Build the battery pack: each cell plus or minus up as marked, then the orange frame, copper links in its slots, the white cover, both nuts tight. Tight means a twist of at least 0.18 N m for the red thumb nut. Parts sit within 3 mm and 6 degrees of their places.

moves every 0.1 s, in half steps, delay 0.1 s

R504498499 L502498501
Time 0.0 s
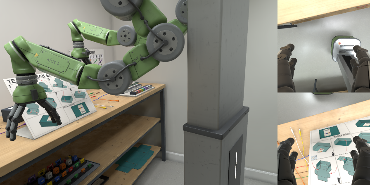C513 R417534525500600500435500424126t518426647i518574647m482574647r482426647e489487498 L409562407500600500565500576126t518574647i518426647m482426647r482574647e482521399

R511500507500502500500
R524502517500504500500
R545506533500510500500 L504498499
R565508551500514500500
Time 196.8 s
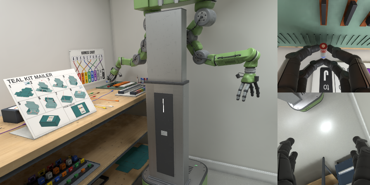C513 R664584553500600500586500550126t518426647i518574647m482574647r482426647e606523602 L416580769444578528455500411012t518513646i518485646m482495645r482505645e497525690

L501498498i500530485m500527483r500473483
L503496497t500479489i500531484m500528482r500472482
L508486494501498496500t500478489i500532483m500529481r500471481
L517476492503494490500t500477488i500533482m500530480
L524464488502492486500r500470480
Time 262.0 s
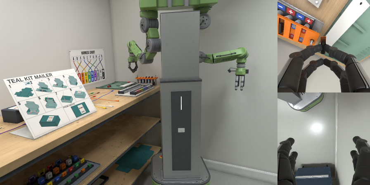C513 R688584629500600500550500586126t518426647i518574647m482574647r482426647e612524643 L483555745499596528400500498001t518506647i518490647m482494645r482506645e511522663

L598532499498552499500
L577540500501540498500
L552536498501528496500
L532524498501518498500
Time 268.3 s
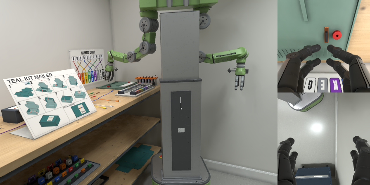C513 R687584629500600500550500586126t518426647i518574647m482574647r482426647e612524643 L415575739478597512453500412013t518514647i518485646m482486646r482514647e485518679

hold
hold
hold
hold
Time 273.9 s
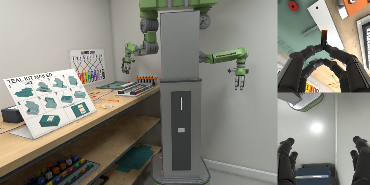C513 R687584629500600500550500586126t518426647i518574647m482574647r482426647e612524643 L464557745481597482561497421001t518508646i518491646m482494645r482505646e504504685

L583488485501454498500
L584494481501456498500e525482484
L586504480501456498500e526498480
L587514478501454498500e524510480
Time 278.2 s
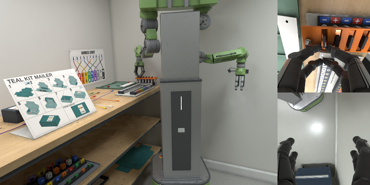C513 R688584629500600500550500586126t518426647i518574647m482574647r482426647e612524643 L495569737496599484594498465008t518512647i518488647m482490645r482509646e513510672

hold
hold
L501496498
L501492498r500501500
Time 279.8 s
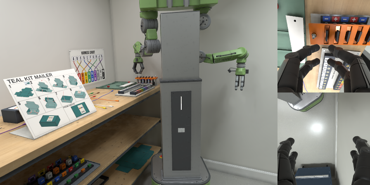C513 R688584629500600500550500586126t518426647i518574647m482574647r482426647e612523643 L490560738497599488593498463027t518522647i518479647m482479646r482521647e511510673

L409534508514510495500t500514500i500485500m500485500r500515500
L409544507513510497500i500491500
L424552506513508499500
L443552505511506499500
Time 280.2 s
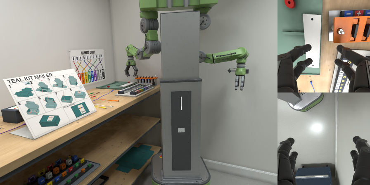C513 R687584629500600500550500586126t518426647i518574647m482574647r482426647e612523643 L473567740500600495590498457058t518537647i518463647m482464646r482536647e506515674

L466540501506504500500
L488524499
L498510499
L501502498
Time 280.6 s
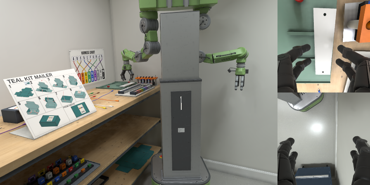C513 R687584629500600500550500586126t518426647i518574647m482574647r482426647e612523643 L465577741501600500589499454060t518538647i518462647m482462646r482538647e503519675

L501500498
hold
hold
hold
L501508498
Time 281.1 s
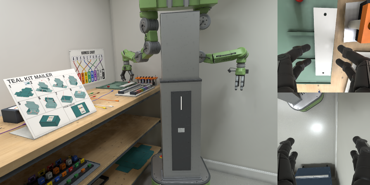C513 R687584629500600500550500586126t518426647i518574647m482574647r482426647e612523643 L465577741500600500589500454060t518538647i518462647m482462646r482538647e503519675

L502518499
L502528499
L502534499502502501500
L501532498
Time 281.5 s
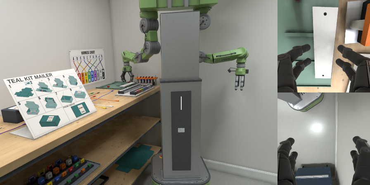C513 R687584629500600500550500586126t518426647i518574647m482574647r482426647e612523643 L465582741500600500589500454060t518538647i518462647m482462646r482538647e503521674

L501526498
L501516498
L501510498
hold
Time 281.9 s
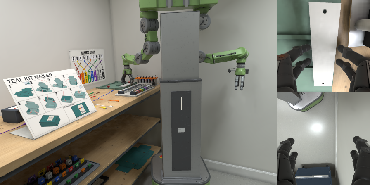C513 R687584629500600500550500586126t518426647i518574647m482574647r482426647e612523643 L465587741500600500589500454060t518538647i518462647m482462646r482538647e503523674

hold
Lt500497500i500503500m500503500r500497500
Lt500495500i500505500m500505500r500495500
Lt500495500
Lt500498500m500502500
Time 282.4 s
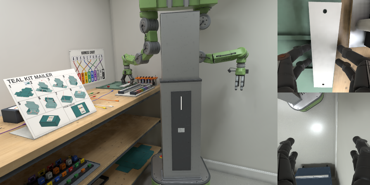C513 R687584629500600500550500586126t518426647i518574647m482574647r482426647e612523643 L465587741500600500589500454056t518536647i518464647m482464646r482536647e503523674

Lt500493498i500511498m500510498r500489498
Lt500486496i500520495m500520495r500480495
Lt500483496i500525494m500524494r500476494
L501494498i500524494
L501488498
L501480498
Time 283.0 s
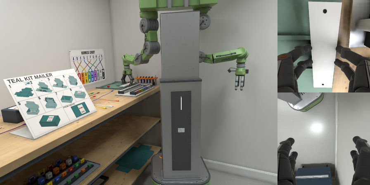C513 R687584629500600500550500586126t518426647i518574647m482574647r482426647e612523643 L465587741500600500589500454050t518533646i518467646m482467646r482533646e503523674

L501474498
L501478498
L501484498
hold
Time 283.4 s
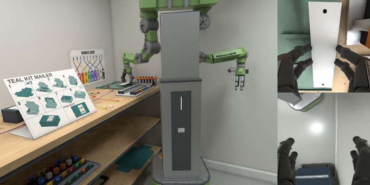C513 R687584629500600500550500586126t518426647i518574647m482574647r482426647e612523643 L465583741500600501589500453050t518533646i518467646m482467646r482533646e503521674

L501496498
hold
hold
L501488498
L501474498
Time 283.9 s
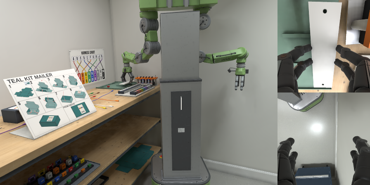C513 R687584629500600500550500586126t518426647i518574647m482574647r482426647e612523643 L465582741500600500589500454050t518533646i518467646m482467646r482533646e503521674

L500456500500502500500
L503440505500506500500
L510422517500518500500
L519414528498530499500
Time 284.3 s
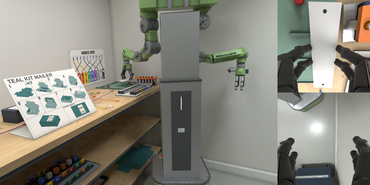C513 R687584629500600500550500586126t518426647i518574647m482574647r482426647e612523643 L465573742500600501588500452050t518533646i518467646m482467646r482533646e503518675

L530418535498544499500
L540432538500556500500
L547452527501560498500
L552470514501560498500
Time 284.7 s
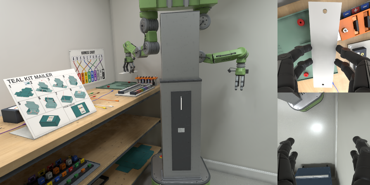C513 R687584629500600500550500586126t518426647i518574647m482574647r482426647e612523643 L471556749500600500568500427050t518533646i518467646m482467646r482533646e503510681

L557480497500562500500
L560484483500560500500
L567494466501560498500
L573500453501560498500
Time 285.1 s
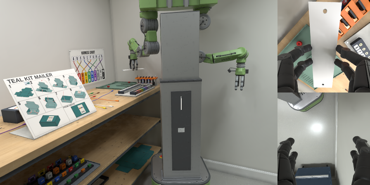C513 R687584629500600500550500586126t518426647i518574647m482574647r482426647e612523643 L485551749500600501523501403050t518533646i518467646m482467646r482533646e509510677

L576514440498558499500
L574528433498554499500
L565542435499546498500
L555548442499536498500
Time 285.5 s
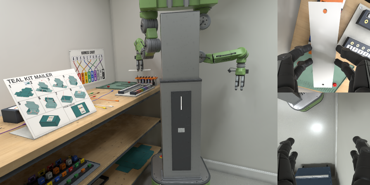C513 R688584629500600500550500586126t518426647i518574647m482574647r482426647e612523643 L501555737500600501480501402050t518533646i518467646m482467646r482533646e516516662

L539542457498526499500
L522528471498516499500
L510514486
L503506495501502498500
